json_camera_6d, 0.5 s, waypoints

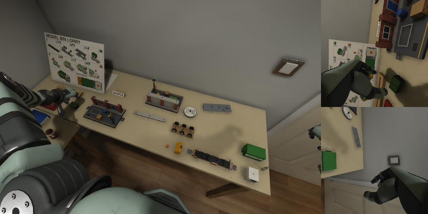R 521 117 479, 47 47 75, -8 -82 57, 15, tips 13 20 105, 13 59 105, 5 36 63, -9 34 55. L -499 -44 809, -39 30 87, -55 68 -48, 30, tips 12 -10 105, 13 -69 105, 6 -37 62, -8 -34 55. Base. Head 21 55. Camera 1569, 0 -58 -82
{"right": {"position": [0.521, 0.117, 0.479], "rotation": [-0.879, 0.326, 0.348, -0.079, -0.820, 0.567], "gripper": 0.015, "thumb": [0.013, 0.020, 0.105], "index": [0.013, 0.059, 0.105], "middle": [0.005, 0.036, 0.063], "ring": [-0.009, 0.034, 0.055]}, "left": {"position": [-0.499, -0.044, 0.809], "rotation": [0.737, 0.668, 0.106, -0.549, 0.683, -0.482], "gripper": 0.030, "thumb": [0.012, -0.010, 0.105], "index": [0.013, -0.069, 0.105], "middle": [0.006, -0.037, 0.062], "ring": [-0.008, -0.034, 0.055]}, "base": [0.000, 0.000, 0.000], "head": [0.361, 0.951]}

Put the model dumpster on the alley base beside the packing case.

{"right": {"position": [0.522, 0.117, 0.479], "rotation": [-0.878, 0.336, 0.341, -0.093, -0.818, 0.567], "gripper": 0.014, "thumb": [0.013, 0.020, 0.105], "index": [0.013, 0.058, 0.105], "middle": [0.005, 0.036, 0.062], "ring": [-0.009, 0.034, 0.055]}, "left": {"position": [-0.515, -0.029, 0.844], "rotation": [0.754, 0.646, 0.120, -0.518, 0.696, -0.497], "gripper": 0.030, "thumb": [0.012, -0.010, 0.105], "index": [0.012, -0.068, 0.105], "middle": [0.005, -0.037, 0.062], "ring": [-0.008, -0.034, 0.055]}, "base": [0.000, 0.000, 0.000], "head": [0.361, 0.951]}
